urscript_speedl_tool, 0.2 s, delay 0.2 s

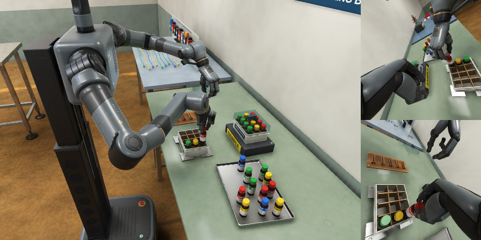R 101 650 906, -1 100 0, 51 1 86, 16, tips 17 30 123, 25 63 124, 6 61 124, -13 42 56. L 132 565 1083, 0 100 -1, -66 1 75, 21, tips 17 -29 123, 25 -66 124, 6 -65 125, -13 -40 66. Base. Camera 797, 0 56 83, 100 1 0

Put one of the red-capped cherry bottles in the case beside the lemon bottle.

speedl(in_tool([0.000, 0.000, 0.000, 0.00, 0.00, 0.00]), a=5) # right
rq_move(252) # right
set_thumb([0.000, 0.000, 0.000]) # right
set_index([0.000, 0.000, 0.000]) # right
set_middle([0.000, 0.000, 0.000]) # right
set_ring([0.000, 0.000, 0.000]) # right
speedl(in_tool([0.000, 0.000, 0.000, 0.00, 0.00, 0.00]), a=5) # left
rq_move(200) # left
set_thumb([0.000, 0.000, 0.000]) # left
set_index([0.000, 0.000, 0.000]) # left
set_middle([0.000, 0.000, 0.000]) # left
set_ring([0.000, 0.000, 0.000]) # left
set_base([0.000, 0.000, 0.00])
